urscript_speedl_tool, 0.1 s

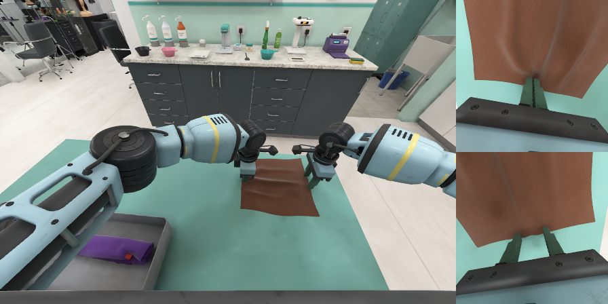R 302 507 348, -1 100 1, 9 0 100, 44. L 67 514 362, 1 100 -1, -8 -1 -100, 2. Base. Head 0 46. Camera 1348, 0 72 70, 100 0 0

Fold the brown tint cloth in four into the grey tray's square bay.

speedl(in_tool([0.004, -0.002, 0.004, 0.00, 0.00, 0.00]), a=5) # right
rq_move(152) # right
speedl(in_tool([0.000, 0.000, 0.000, 0.00, 0.00, 0.00]), a=5) # left
rq_move(249) # left
set_base([0.000, 0.000, 0.00])
set_head([0.00, 0.00])
